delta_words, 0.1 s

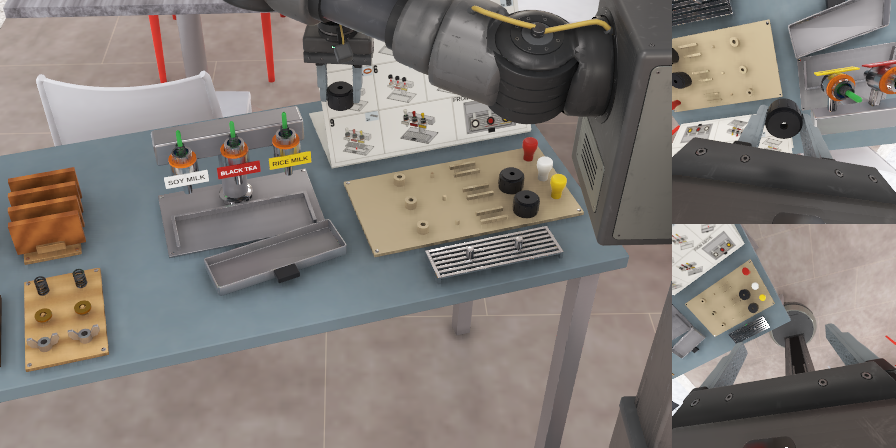R 475 684 1296, 0 100 0, 100 0 0, 110. L -18 891 1314, 0 100 1, -99 0 13, 45. Base. Camera 1131, -2 67 74, 100 3 0

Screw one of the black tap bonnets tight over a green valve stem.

R right 0 L left 42 up 17 near 13 tipnear 1 ccw 9 close 10 B500500500
